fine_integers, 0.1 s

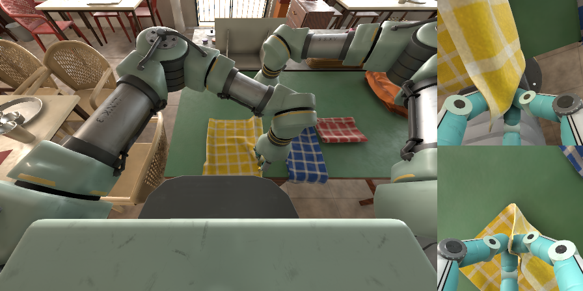R 586 -173 959, 20 0 -98, -95 -25 -20, 0, tips 0 -9 143, 6 4 143, -7 3 143. L 310 -157 930, 0 0 -100, 17 -99 0, 0, tips 0 8 143, 5 -3 142, -6 -1 142. Base. Head 0 58. Camera 96 -2 1389, 53 0 -85, 0 -100 0
58557,-17297,95942,-23764,18401,-2454,14,0,-915,14332,574,387,14302,-743,333,14297,31044,-15660,93002,31300,2604,-20,0,0,808,14308,479,-335,14214,-590,-91,14184,0,0,0,-5,10124

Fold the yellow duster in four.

58555,-17208,95951,-23778,18392,-2466,2726,0,1407,12708,-2315,-1280,11558,2194,-1233,11643,31052,-15571,93075,31293,2604,-18,2651,0,-1360,12799,-2175,1280,11702,2072,1229,11837,1,-245,-1,-33,10099
